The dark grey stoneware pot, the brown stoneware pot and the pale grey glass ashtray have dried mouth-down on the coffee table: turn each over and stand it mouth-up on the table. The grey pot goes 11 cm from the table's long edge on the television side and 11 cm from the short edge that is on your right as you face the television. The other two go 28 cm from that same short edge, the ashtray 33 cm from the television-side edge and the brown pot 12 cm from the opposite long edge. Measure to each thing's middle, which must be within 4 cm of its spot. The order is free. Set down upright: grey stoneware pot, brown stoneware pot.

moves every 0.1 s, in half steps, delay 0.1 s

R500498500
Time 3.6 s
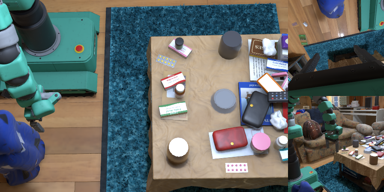C567 R400839376500600499501501600110e389724411

R500502502
R500510502e500512500
R500520502e500522500
R500530502e500532502
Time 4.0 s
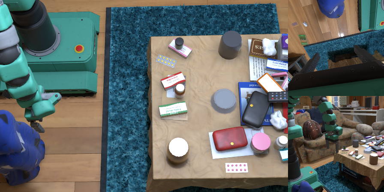C567 R400841376500600499500501600110e389725411

R498538500e496542499
R500550500e498552498
R500556500e501558496
R500554500e500556498
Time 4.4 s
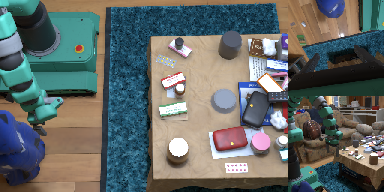C567 R400850376500600500501500600110e389733411

R500546500e498546498
R500544500e500546500
R498544500e496548499
R502544500e498548500
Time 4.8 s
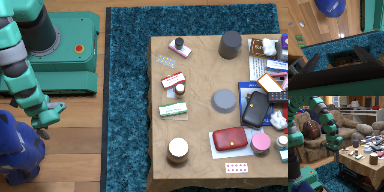C567 R400861376500600500500500600110e389744411

R500542502e500546500
R500546502e500548500
R500546500e498548500
R500546500e498550500
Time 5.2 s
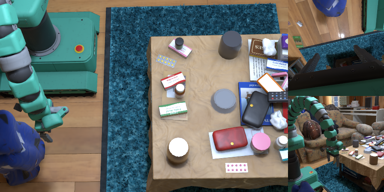C567 R400870376500600499501501600110e389754411

R500542500e496546501
R500544500e500548500
R498546500e498548500
R500546500e500548500
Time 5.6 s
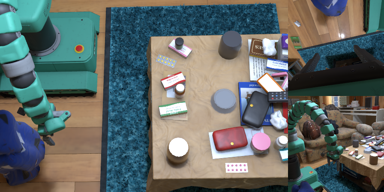C567 R400879376500600499501501600110e389764411

R500542500e500546500
R500538500e500540500
R500530502e500536502
R500520500e496524499
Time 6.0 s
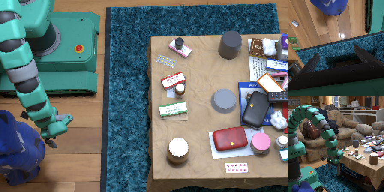C567 R400890376500600499500501600110e389773411

R500508500e496512497
Re496502497
hold
hold
